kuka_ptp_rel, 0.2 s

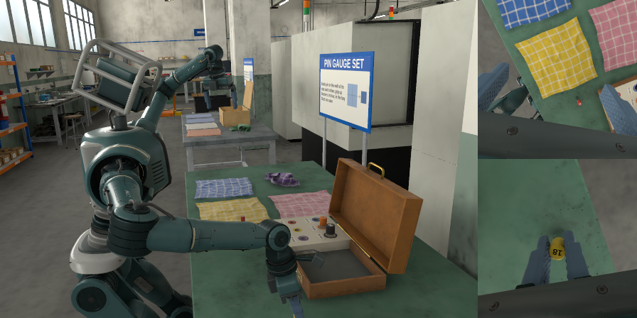R joints 90 82 -105 99 -101 61 -149, 450 -471 57, 26 -4 -96, -17 -99 0, 17. L joints 154 52 -115 94 -63 115 -88, 381 325 454, 12 17 -98, 82 -57 0, 110. Torso joints 366. Base. Camera 225 -1194 634, 14 96 -26, 99 -15 -5

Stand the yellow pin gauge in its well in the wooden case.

R: PTP_REL {A1 1.34, A2 0.75, A3 1.31, A4 1.15, A5 0.47, A6 2.61, A7 -0.09}
R: GRIP(0.4)
L: PTP_REL {A1 0.05, A2 0.08, A3 0.00, A4 0.06, A5 -0.01, A6 0.02, A7 0.00}
